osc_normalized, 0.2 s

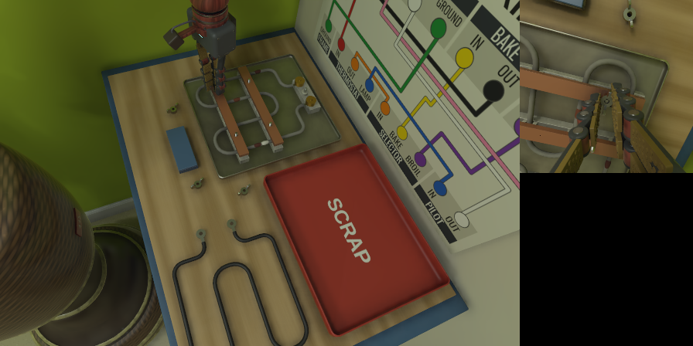R 566 203 70, 0 0 -100, -37 93 0, 13. Camera 473 -305 651, 19 41 -89, 95 -30 7

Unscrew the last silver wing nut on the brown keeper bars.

[0.000, 0.000, 0.000, -0.001, 0.000, 0.051, 0.89]
